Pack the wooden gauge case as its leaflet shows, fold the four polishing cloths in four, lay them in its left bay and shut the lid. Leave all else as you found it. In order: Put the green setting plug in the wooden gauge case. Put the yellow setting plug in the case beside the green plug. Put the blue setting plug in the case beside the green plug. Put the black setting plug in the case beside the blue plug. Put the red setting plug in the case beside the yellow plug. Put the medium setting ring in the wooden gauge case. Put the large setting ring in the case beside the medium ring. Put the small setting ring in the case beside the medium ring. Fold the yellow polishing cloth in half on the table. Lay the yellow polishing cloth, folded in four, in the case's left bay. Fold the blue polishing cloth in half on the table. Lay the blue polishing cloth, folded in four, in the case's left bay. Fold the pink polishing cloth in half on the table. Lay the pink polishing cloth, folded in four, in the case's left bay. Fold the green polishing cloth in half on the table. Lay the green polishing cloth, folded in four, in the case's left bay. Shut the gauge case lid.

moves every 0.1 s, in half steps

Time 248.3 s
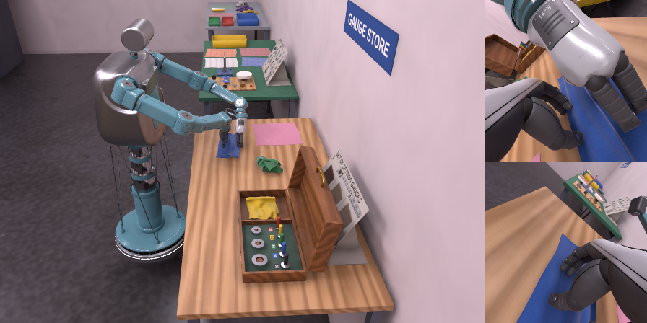C532 R475781743500600500512500599042t515518625i523575625m506575625e431711667 L496780742500600500494500600042t515482625i523425625m506424625e438708793

R500506500 L500506500
R500508500 L500508500
R500508500 L500508500
R500510500 L500508498
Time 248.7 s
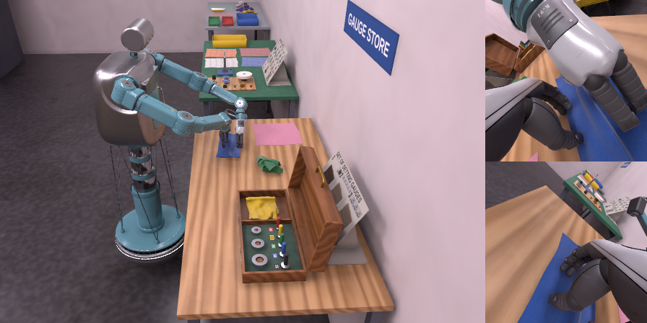C532 R475782743500600500512500599042t515518625i523575625m506575625e431712667 L496782741500600500494500600042t515482625i523425625m506424625e438708791

L500510500
hold
R500508498t500506499i500496500m500495500 Lt500493500i500504501m500505500
Rt500506500 Li500504500
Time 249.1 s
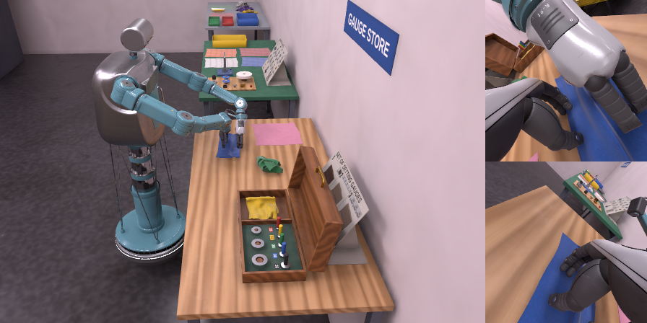C532 R475782743500600500512500599042t515518625i523575625m506574625e431712667 L496782741500600500494500600042t515482625i524426625m506425625e437708789

L500508502i500504500m500505500
Rt500505500i500496500m500495500 L500508502t500494500i500506500m500505500
Rt500505500i500496500m500495500 Lt500494500m500505500
Rt500506500i500496500m500495500 Li500505500m500505500
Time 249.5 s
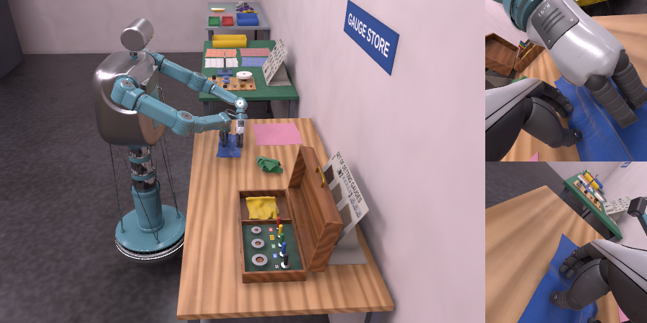C532 R475782743500600500512500599032t515522625i523570625m506568625e431712667 L497782741500600500494500600030t515477625i524431626m506432625e438708790

Ri500496500m500495500 Lt500494500i500506500m500505500
Rt500506500i500496500m500495500 Lt500493500i500506500m500505500
Rt500507499i500496500m500495500 L500506500i500506500m500505500
Ri500496500m500495500 Lt500493500i500506500m500505500
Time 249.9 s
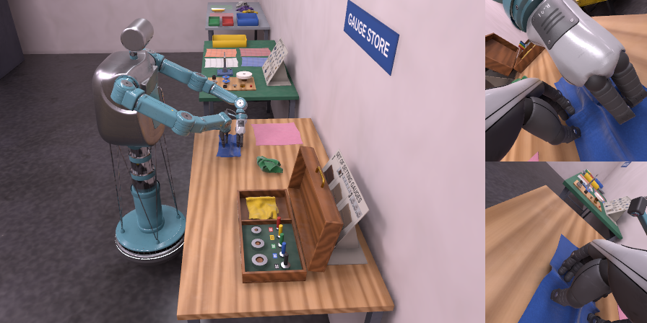C532 R475781743500600500512500599024t515526625i523565625m506563625e431712667 L497781741500600500494500600020t515472625i524437626m506438626e438708790

Rt500507499i500496500m500495500 L500508500t500492499i500506500m500505500
Ri500496500m500495500 Lt500492499i500506500m500506500
Ri500496500m500495500 L498508500t500492499i500507500m500506500
Rt500504500i500496500m500495500 Lt500494500i500507500m500506500
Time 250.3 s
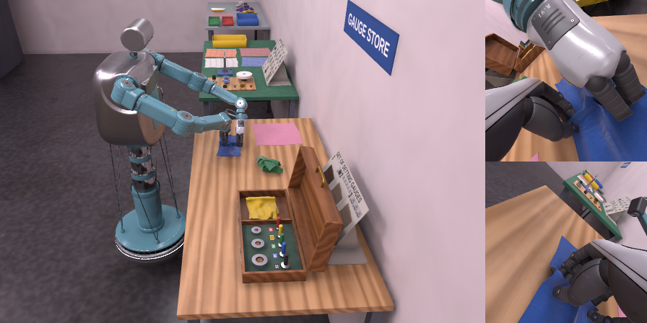C532 R475782743500600500512500599013t515531624i523561625m506557625e431712667 L497781741500600500494500600006t515465625i524444626m506444626e438708790

R498510498i500496500m500495500 Lt500494499i500507499m500506499
Rt500504500i501496500m500495500 Lt500494499i500508498m500506499
Rt500505500i501496500m500495500 L500510502t500493500m500505500
Ri500496500m500494500 Lt500496500i499504499m500502500
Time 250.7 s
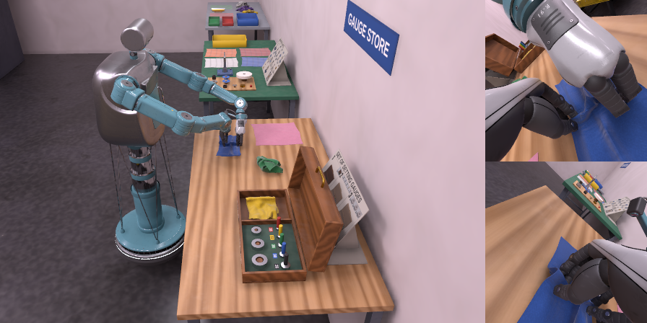C532 R475781743500600500512500599006t514534624i524556625m506553626e431712667 L497781741500600500494500600000t515462625i525449626m506451625e437708790

Rt501506500i500495500m500494499 Lt501490497i497506498m500503498
Rt501507500i500495500m500499499 L500510502t501481493i496511496m499508496
Rt501502499i500494499 Lt502475489i495514494m499510494
R498510496i499493499 L500508502
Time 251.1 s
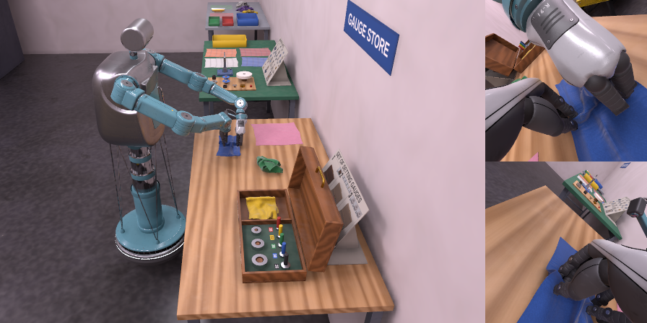C532 R475781743500600500512500599003t515535626i525553626m507551626e431712667 L497781741500600500494500600000t515461625i525449626m506455624e438708789

Rt501509498i499496499m500496499 Lm499507496
Rt502518495i498494497m499492497 Lt502476490
Rt503525492i497491496m499489495
Rt503527490i496489495m498488494
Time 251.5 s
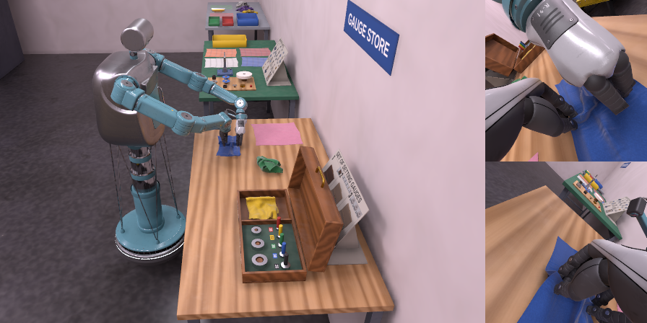C532 R475781743500600500512500599001t514535625i525552626m507551626e431712667 L496782741500600500494500600000t515460625i525449626m507455624e438708790

hold
hold
hold
hold
hold
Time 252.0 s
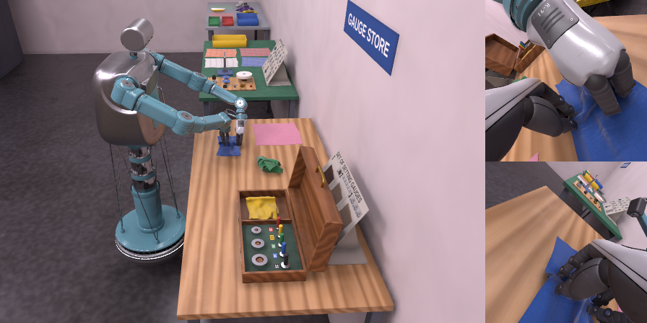C532 R475781743500600500512500599000t513536625i523552626m502550626e431712667 L496782741500600500494500600000t515460625i525449626m507455624e438708790

R500500498m503489494 L500500502
R500490498 L500490502
R500476498 L502474502
R500464500 L500462500
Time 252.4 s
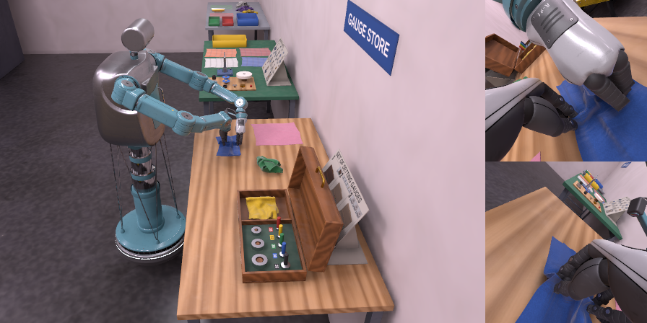C532 R475779743500600500512500599000t515536625i523552626m509551626e432711666 L497779742500600500494500600000t515460625i525449626m507455624e438708794

R500460500 L498460500
R500460500 L498460500
R500460500500500502500 L500460500500502500500
R500462500 L500462500
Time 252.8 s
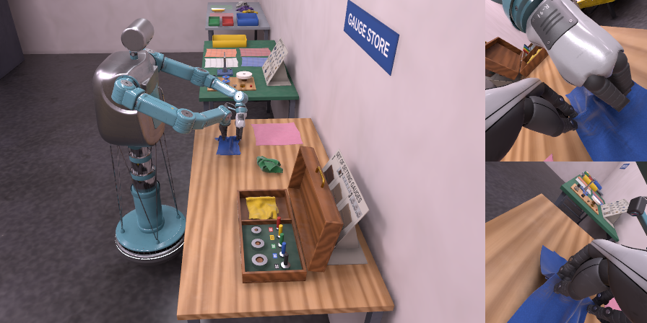C532 R475772743500600500512500599000t515536625i523552626m509551626e433707664 L496772741500600500494500600000t515460625i525449626m507455624e440704801

R500470500 L500470500
R500482498 L500480500
R500492500
hold
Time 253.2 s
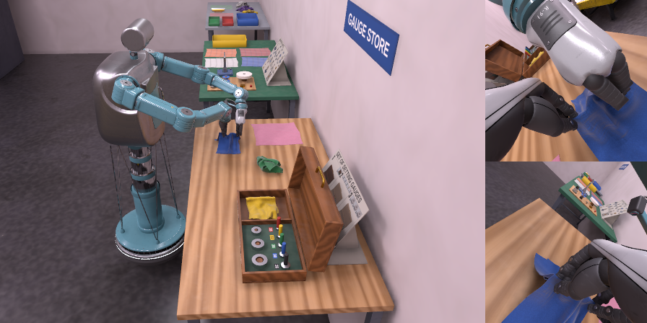C532 R475766743499600500512500599000t515536625i523552626m509551626e433705662 L496766742500600500495500600000t515460625i525449626m507455624e440702803

hold
R500500500
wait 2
R500488500 L500488500
R500476498 L500474500
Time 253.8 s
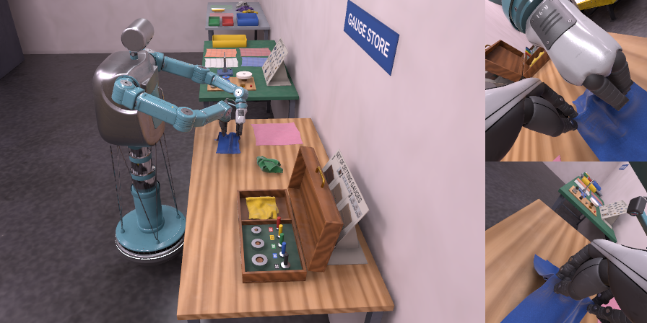C532 R475764743499600500512500599000t515536625i523552626m509551626e433704662 L497764742500600500495500600000t515460625i525449626m507455624e440702803

R502460496e506474490 L502460500
R502452496e508470488 L500454498
R504448496e506470488 L502448498e504468516
R502448496500498500500e506474492 L502448500500498500500
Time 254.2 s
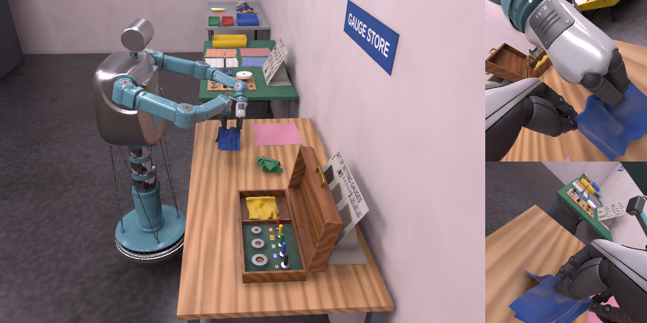C532 R476754742499600500512500599000t515536625i523552626m509551626e435699660 L497754741500600500494500600000t515460625i525449626m507455624e442697806

R504446496500496500500e504474492 L504446498500496498500
R506448494500492500500e504476496 L506448498500492500500
R510450492500490500500e504476498 L508450498500490500500
R512450490500488500500 L510450498500488500500
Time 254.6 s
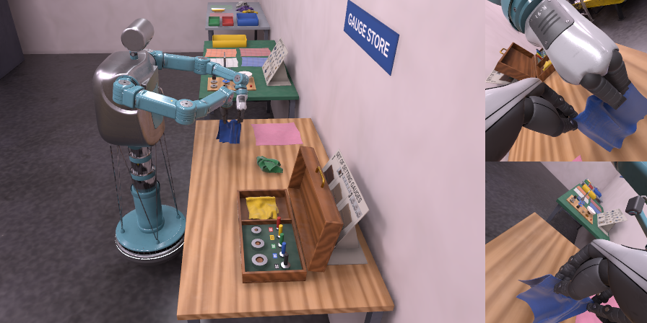C532 R477744740500600500506500600000t515537625i523552626m509551626e436693659 L498744741501600500489500599000t515460625i525449626m507455624e443691809

R510450490500488500500 L510450498500488500500
R510450492500488500500 L510450498500488500500
R508462494500490500500 L506462498500492500500
R506476496500494500500 L504476498500494500500
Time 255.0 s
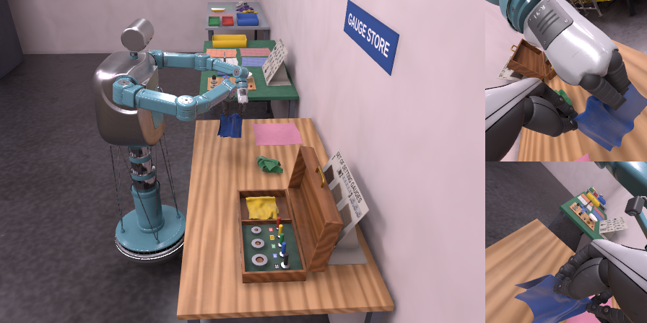C532 R479734739500600500498500600000t515537625i523552626m509551626e437689660 L500735740501600500481500598000t515460625i525449626m507455624e443686810

R502490498 L502488500
L502496500
hold
hold
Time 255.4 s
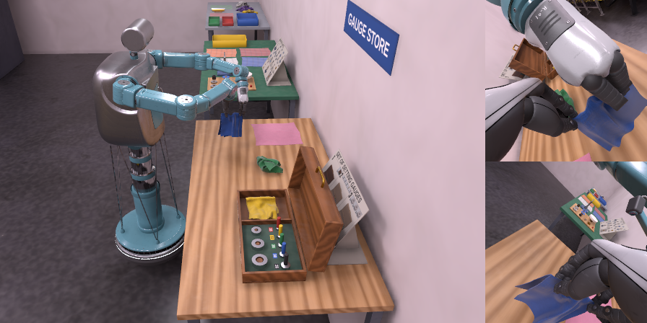C532 R479734738500600500498500600000t515537625i523552626m509551626e437689660 L500734740501600500480500598000t515460625i525449626m507455624e443685810

hold
hold
hold
hold
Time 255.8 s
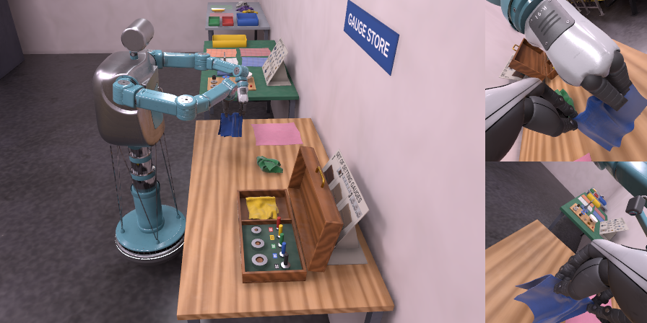C532 R479734738500600500498500600000t515537625i523552626m509551626e437689660 L500734740501600500480500598000t515460625i525449626m507455624e443685810

hold
hold
hold
hold
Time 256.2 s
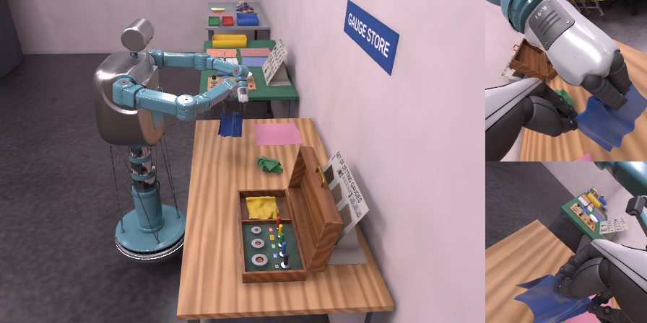C532 R479734738500600500498500600000t515537625i523552626m509551626e437689660 L500734740501600500480500598000t515460625i525449626m507455624e443685810

hold
hold
hold
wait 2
B501496500
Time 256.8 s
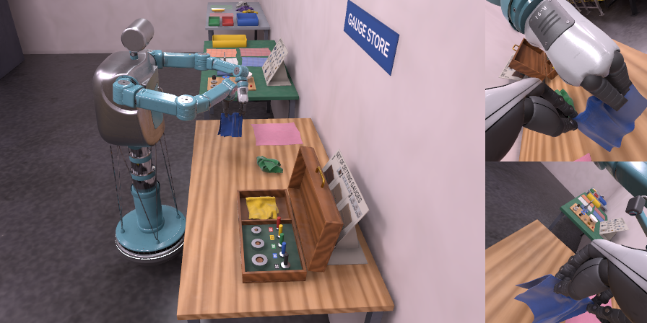C532 R479734738500600500498500600000t515537625i523552626m509551626e437689660 L500734740501600500480500598000t515460625i525449626m507455624e443685810

B503491500
B505484499
B506477498
B508471498
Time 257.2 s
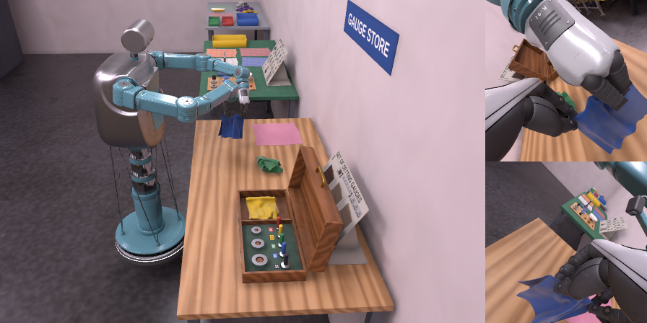C532 R481734732500600500498500600000t515537625i523552626m509551626e438689654 L502734734501600500481500598000t515460625i525449626m507455624e445685803

B510465498
B511460498
B513455498
B514450498
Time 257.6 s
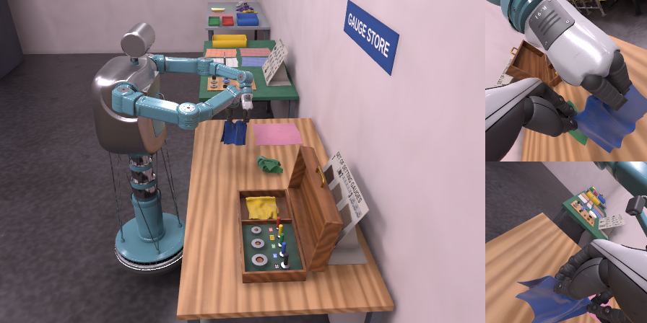C532 R484734716500600500498500600000t515537625i523552626m509551626e442689636 L505734718501600500481500598000t515460625i525449626m507455624e450685785

B515445497
B516441497
B517439497
B518436496
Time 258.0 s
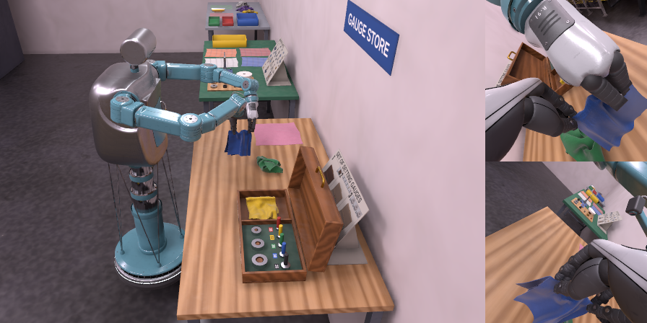C532 R491734686500600500499500600000t515537625i523552626m509551626e447689609 L512734688501600500482500598000t515460625i525449626m507455624e456685758

B519434496
B519432497
B519432497
B519432496
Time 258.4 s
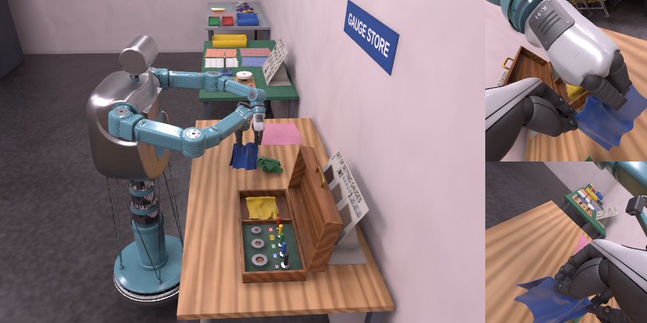C532 R497734654500600500501500600000t515537625i523552626m509551626e453689578 L519734656501600500483500599000t515460625i525449626m507455624e464685727

B519432496
B519433496
B518435497
B517438497
